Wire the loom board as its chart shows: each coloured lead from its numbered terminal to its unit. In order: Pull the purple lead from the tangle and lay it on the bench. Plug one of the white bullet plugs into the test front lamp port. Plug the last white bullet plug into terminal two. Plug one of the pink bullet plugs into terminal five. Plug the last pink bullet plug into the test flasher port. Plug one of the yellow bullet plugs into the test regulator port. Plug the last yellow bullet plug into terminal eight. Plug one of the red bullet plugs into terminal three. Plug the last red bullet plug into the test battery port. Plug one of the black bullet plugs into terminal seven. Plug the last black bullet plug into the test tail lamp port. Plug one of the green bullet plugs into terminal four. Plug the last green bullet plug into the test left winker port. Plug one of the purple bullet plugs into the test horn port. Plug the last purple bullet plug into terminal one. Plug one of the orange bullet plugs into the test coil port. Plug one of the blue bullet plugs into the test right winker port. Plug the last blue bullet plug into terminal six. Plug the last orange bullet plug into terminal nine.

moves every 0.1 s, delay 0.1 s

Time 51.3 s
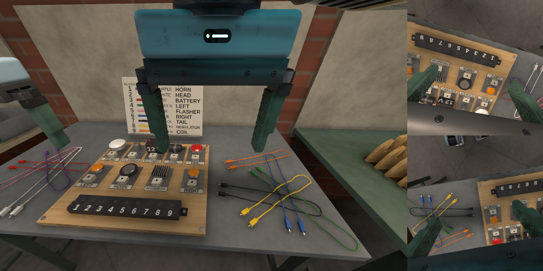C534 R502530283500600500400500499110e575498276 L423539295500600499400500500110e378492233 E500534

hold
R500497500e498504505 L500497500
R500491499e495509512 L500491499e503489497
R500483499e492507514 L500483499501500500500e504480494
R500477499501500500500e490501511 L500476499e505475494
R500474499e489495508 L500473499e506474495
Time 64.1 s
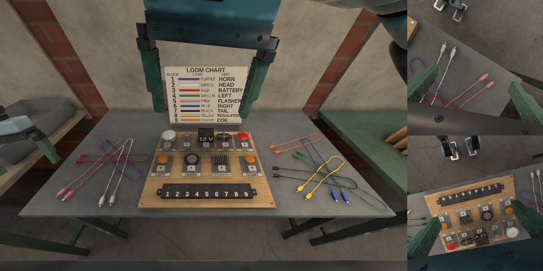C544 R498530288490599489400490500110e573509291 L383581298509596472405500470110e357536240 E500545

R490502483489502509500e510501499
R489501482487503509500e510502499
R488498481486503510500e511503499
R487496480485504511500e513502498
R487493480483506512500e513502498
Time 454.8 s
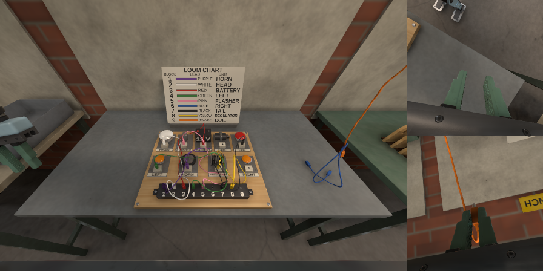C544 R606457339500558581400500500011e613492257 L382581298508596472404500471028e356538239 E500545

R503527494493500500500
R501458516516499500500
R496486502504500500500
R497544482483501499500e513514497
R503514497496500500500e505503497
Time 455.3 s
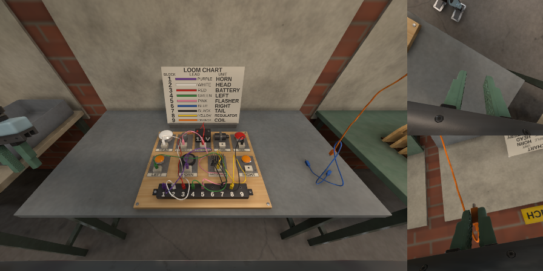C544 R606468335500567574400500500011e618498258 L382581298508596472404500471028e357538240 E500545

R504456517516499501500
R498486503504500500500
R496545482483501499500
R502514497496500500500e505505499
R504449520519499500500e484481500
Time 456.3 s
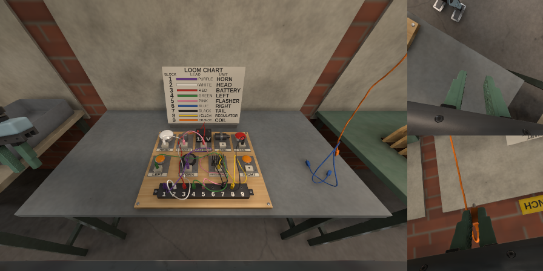C544 R606459338500559581400500500011e615495257 L382581298508596472404500471028e357538240 E500545

hold
hold
hold
hold
hold
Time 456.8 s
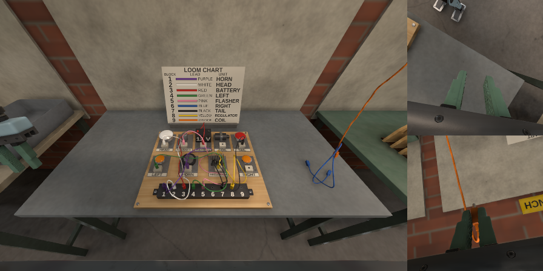C544 R606459338500558581400500500011e615495257 L382581298508596472404500471028e356538239 E500545

hold
hold
hold
hold
hold
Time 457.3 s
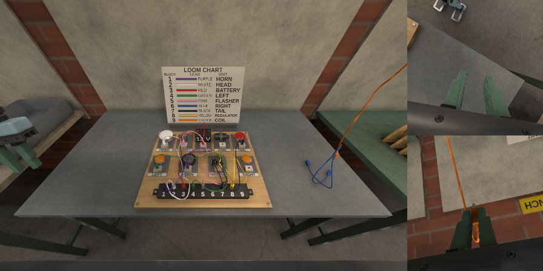C544 R606459338500558581400500500011e615495257 L382581298508596472404500471028e356538239 E500545

hold
hold
hold
hold
hold
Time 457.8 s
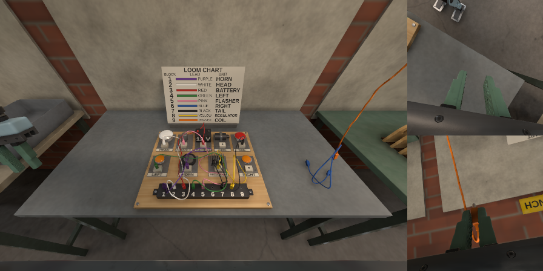C544 R606459338500558581400500500011e615495257 L382581298508596472404500471028e356538239 E500545

hold
hold
hold
R509501506
R520503513
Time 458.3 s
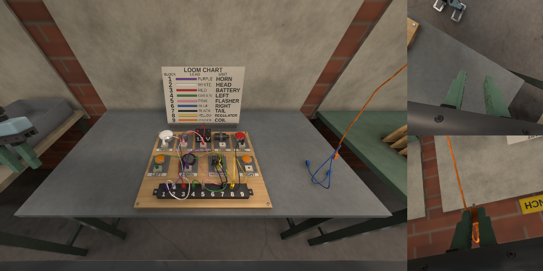C544 R606459338500558581400500500011e615495257 L382581298508596472404500471028e356538239 E500545

R531505521
R540507526500501499500
R542518526499501499500
R538529523
R523532513500501500500
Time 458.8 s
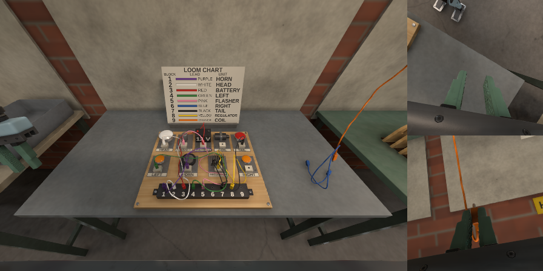C544 R623464349500559581400500500011e610494262 L382581298508596472404500471028e356538239 E500545

R505529500e532528492
R492526492500501500500
R488526491
R483532490
R478539488e525534489
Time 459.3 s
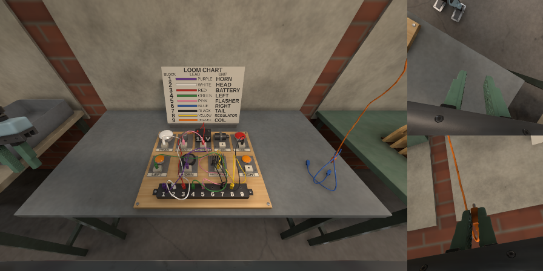C544 R626479350502559581400500502011e624508259 L382581298508596472404500471028e356538240 E500545

R473544486498500500500
R464545488
R455542492497501501500
R447536499497502501500
R443529505497502500500e491498515
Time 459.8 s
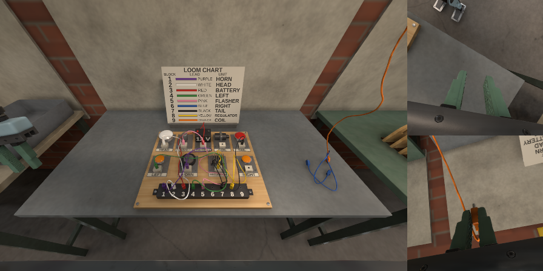C544 R609502344503561580400500503011e634523253 L382581298508596472404500471028e356538240 E500545

R440523509496503500500e483490523
R440518511496503501500
R440518511496503501500
R442523512497503500500
R444528512497503500500e471496530
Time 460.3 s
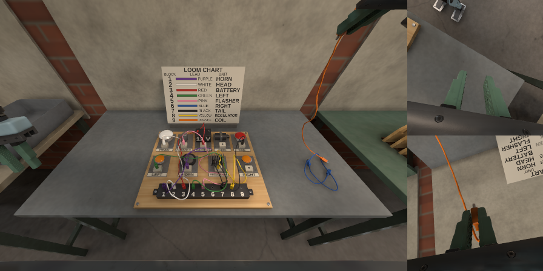C544 R578514348506566575400500509011e625520266 L382581298508596472404500471028e356538239 E500545

R447534511497503500500e471499528
R452540509497503501500e473503525
R456546508496502501500
R462550508496502501500
R466552507497503500500
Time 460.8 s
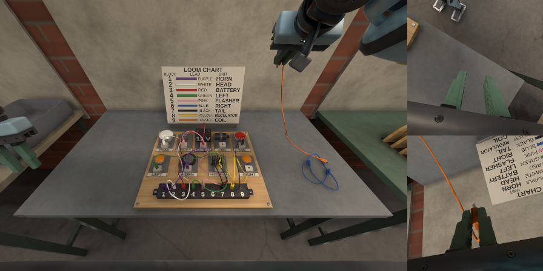C544 R551534354510571570401500515011e610520281 L382581298508596472404500471028e356538239 E500545

R470556506497503500500e480520518
R473558505497502501500e481521516
R477559504498502501500e483524514
R479560504498502501500e483527513
R479560504497502501500e479527513
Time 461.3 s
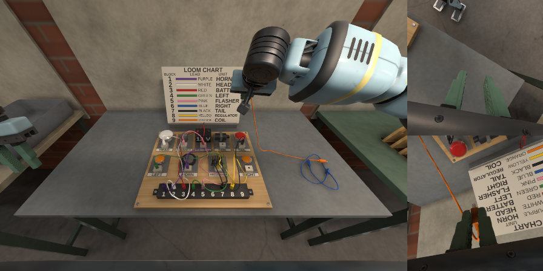C544 R535564357513574565402500520011e598532291 L382581298508596472404500471028e356538239 E500545

R479561504497503500500e477528512
R481560503498502500500e478530510
R484556502498502501500e483529506
R489549501e487525504
R493541501e490521502
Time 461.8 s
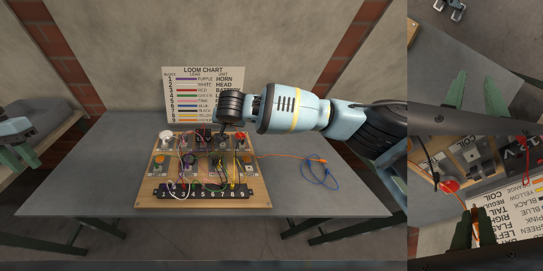C544 R525596359516578561403500524011e588547296 L382581298508596472404500471028e356538239 E500545

R496538500499500500500e492520501
R498535500e494518500
R500530500499501500500
R500523500
R500511500
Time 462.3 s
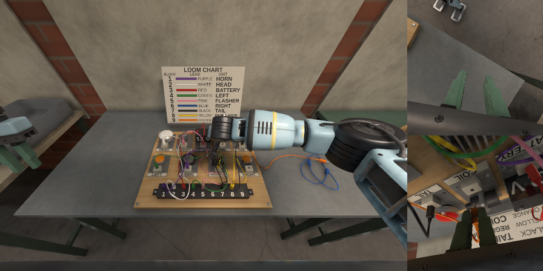C544 R523616359516579560403500526011e583557296 L382581298508596472404500471028e356538239 E500545

hold
hold
hold
hold
hold
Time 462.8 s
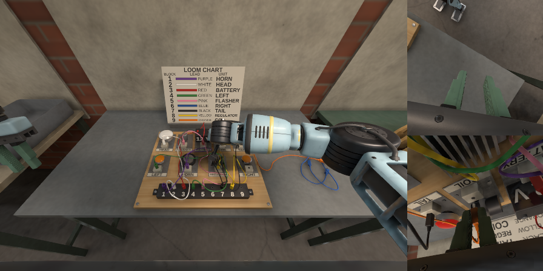C544 R523619359516579559403500526011e583559296 L382581298508596472404500471028e356538239 E500545

hold
hold
hold
hold
hold
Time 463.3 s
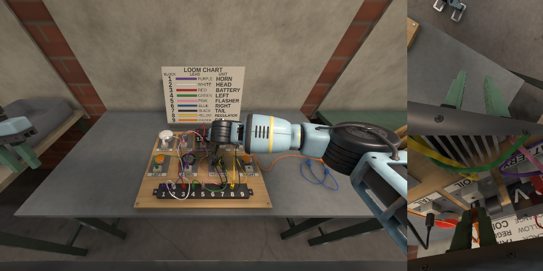C544 R523619359516579559403500526011e583559296 L382581298508596472404500471028e356538239 E500545

hold
hold
R500501500
R499504500502500500500
R499508500503500500500
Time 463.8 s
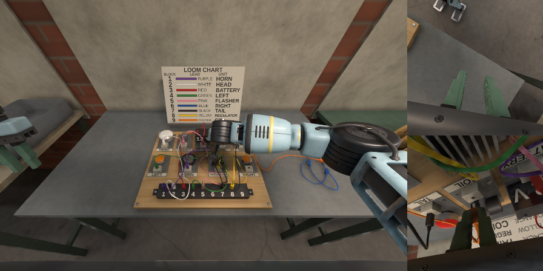C544 R523619359516579559403500526011e583559296 L382581298508596472404500471028e356538239 E500545

R499509500
R500508500
R500508500
R500509500
R500511500
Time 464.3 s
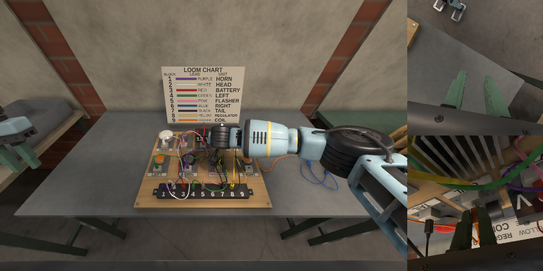C544 R522622359516577562403500526011e582561296 L382581298508596472404500471028e356538240 E500545

R500512500
R500511500
hold
R500504500
R500501500
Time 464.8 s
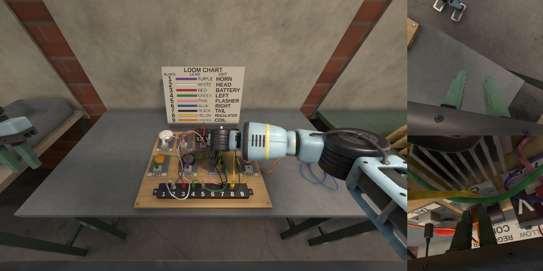C544 R522624359517576562403500526011e582563296 L382581298508596472404500471028e356538240 E500545

hold
hold
hold
R499501500500500500510
hold
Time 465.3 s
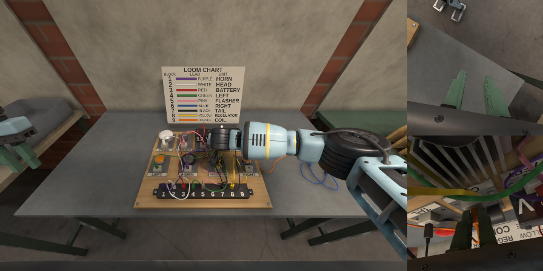C544 R522624359516577562403500526012e582563296 L382581298508596472404500471028e356538239 E500545

R500500500
hold
R500494497e501493501
R498485492
R498474488499497500500
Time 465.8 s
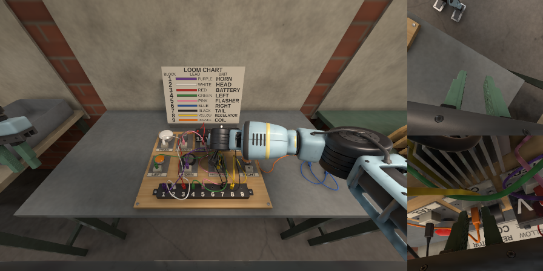C544 R522623358516577562403500526021e582562296 L382581298508596472404500471028e356538239 E500545

R500468485495492501500
R504465487492486501500
R509467490489479501500e530474492
R515474491486475500507
R521483490485474499500
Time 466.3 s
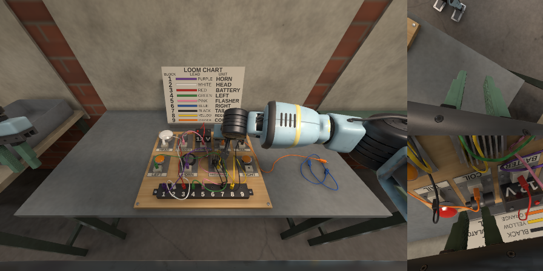C544 R524606351501584553400500501021e593552294 L382581298508596472404500471028e356538239 E500545

R525494488486474498500
R528498488486474497500
R530501487487475496500
R531502487487474494500
R532503487488474493500
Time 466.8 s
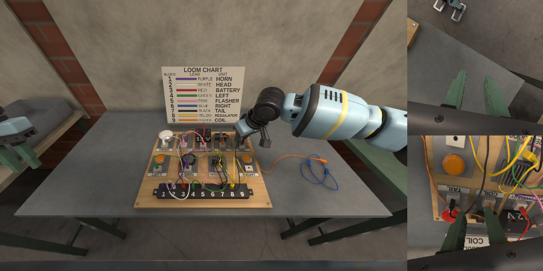C544 R539603345486595527411500455028e608547286 L382581298508596472404500471028e356538239 E500545

R532502487488474492500e508494494
R534502487489474490500e507493495
R534501487491474489500e505494496
R535502487491474488500e505496496
R535500489492474488500e505494496
